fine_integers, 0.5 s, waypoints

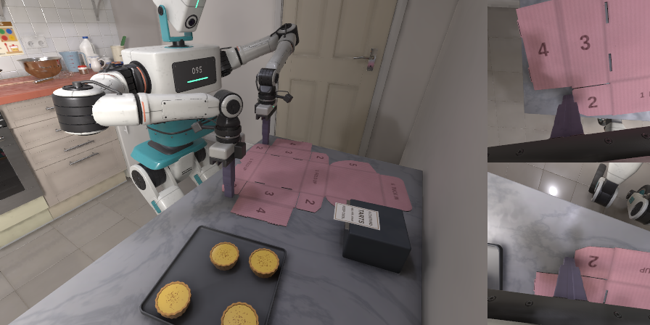R 438 -194 813, 2 -5 -100, -26 97 -6, 0. L 339 167 812, -1 3 -100, 26 -97 -3, 0. Base. Camera 811 -626 1242, -52 70 -50, 81 59 -1
43777,-19359,81263,-4032,31019,-881,0,33918,16717,81238,-30843,-4031,141,0,0,0,0

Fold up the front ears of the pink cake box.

38965,-13718,81160,-1088,31389,-571,0,36453,23095,81143,-31044,-1068,95,0,2,-1,-2
